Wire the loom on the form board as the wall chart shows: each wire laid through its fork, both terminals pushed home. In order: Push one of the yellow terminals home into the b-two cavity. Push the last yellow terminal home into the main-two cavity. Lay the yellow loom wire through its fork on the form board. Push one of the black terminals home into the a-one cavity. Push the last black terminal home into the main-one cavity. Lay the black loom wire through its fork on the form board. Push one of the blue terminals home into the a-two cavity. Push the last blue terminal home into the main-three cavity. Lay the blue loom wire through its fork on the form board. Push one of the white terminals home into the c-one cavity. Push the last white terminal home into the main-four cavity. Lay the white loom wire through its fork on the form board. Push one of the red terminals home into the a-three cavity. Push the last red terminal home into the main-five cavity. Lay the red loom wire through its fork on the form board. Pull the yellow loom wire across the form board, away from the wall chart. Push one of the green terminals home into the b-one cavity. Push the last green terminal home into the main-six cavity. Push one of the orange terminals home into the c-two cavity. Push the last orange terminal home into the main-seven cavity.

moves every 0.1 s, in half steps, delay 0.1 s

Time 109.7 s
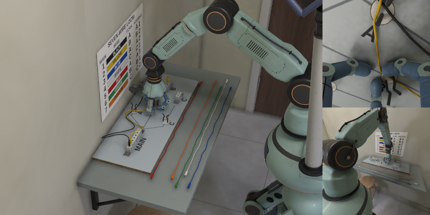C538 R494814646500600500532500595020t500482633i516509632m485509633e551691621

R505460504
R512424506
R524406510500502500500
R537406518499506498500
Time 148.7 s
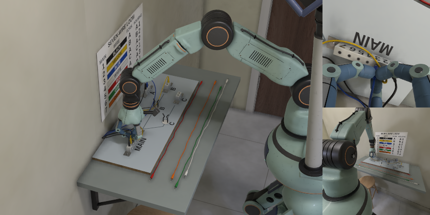C538 R475804591500600500454500411002t500490633i507503630m492505633e544690592

hold
R500502500
R500498500
R499500498
R498502497
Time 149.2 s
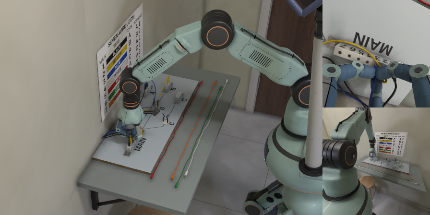C538 R475804591500600500454500411002t500490633i507503631m492505633e544689592

R501502497
R503504498
R504504499
R505506504
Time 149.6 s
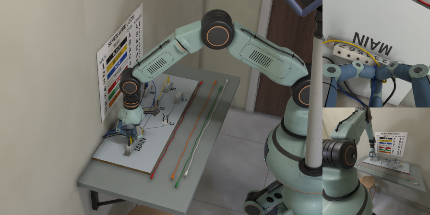C538 R475803591500600500454500411002t500490633i507503631m492505633e545689592

R503506505
R502506506
R499508506
R496508505
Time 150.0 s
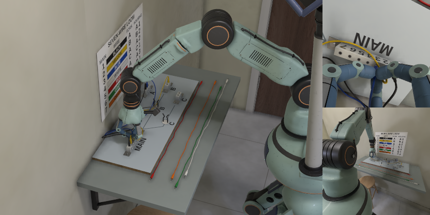C538 R475804592500600500455500411002t500490633i507504631m492505633e545689592

R495508503
R497510502
R498514501
R500520500
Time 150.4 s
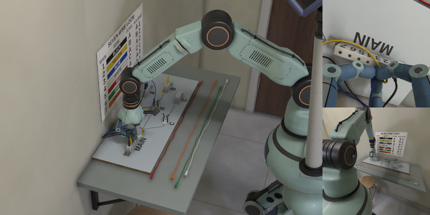C538 R475804592500600500454500411002t500490633i507504631m492505633e544690592

R500528500
R500536500
R501536502
hold
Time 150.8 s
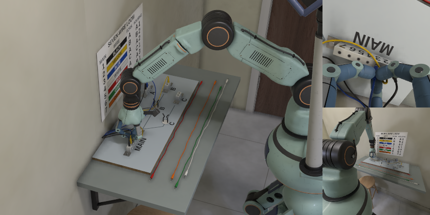C538 R475804592499600500454499411003t500490632i507504630m492505632e544690592

hold
R500516500
R500504500
R500502500
hold
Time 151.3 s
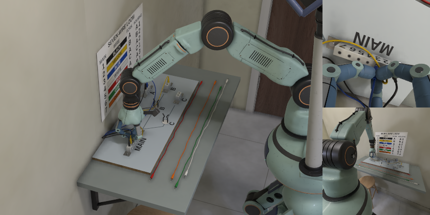C538 R475804591500600500454500411003t500490632i507503630m492505633e544690592

hold
hold
R500500500
R500498500
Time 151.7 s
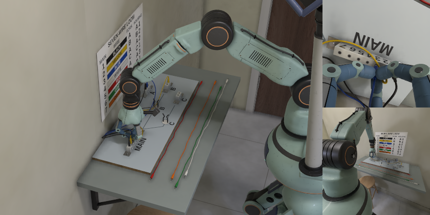C538 R475804591500600500454500411002t500490632i507503631m492505633e544690592

R497498499
R496500498
R497500495
R499502496
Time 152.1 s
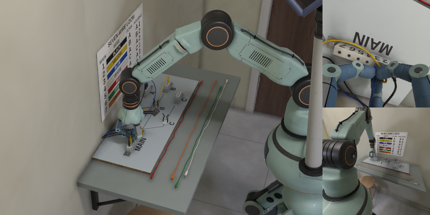C538 R475804591500600500454500411002t500490633i507503632m492505633e544690592

R502502496
R505502497
R506504501
R505504504
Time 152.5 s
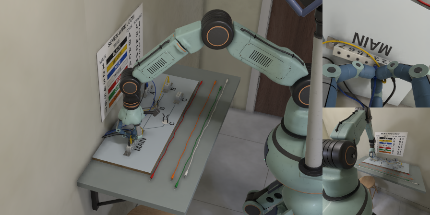C538 R475804591500600500454500411002t500490633i507503632m492505633e545689592

R503504505
R502506506
R499506506
R497506507
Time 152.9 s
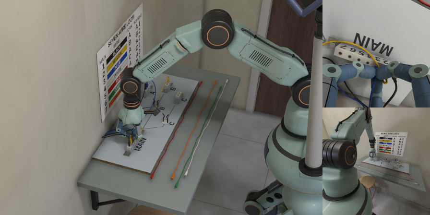C538 R475804592500600500455500411002t500490633i507503632m492505633e545689592

R495506506
R493508505
R496508501
R497510499
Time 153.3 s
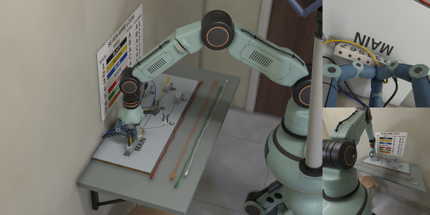C538 R475804592500600500454500411002t500490633i507504632m492505633e544690592

R497514499
R499520498
R500528500
R500534500
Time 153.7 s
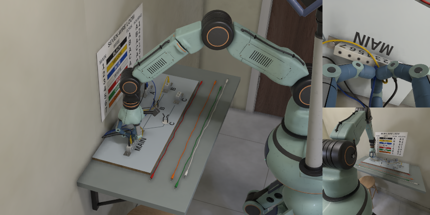C538 R475804591499600500454500411002t500490632i507504631m492505633e544690592

R500534500
R500534500
hold
hold
R500516500
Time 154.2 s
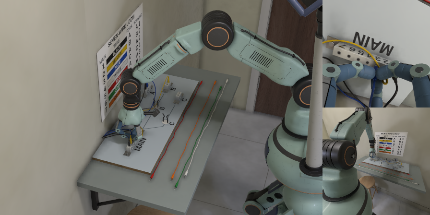C538 R475805591499600500454500411003t500490631i508503630m492505632e544690592

R500504500
R500502500
hold
hold
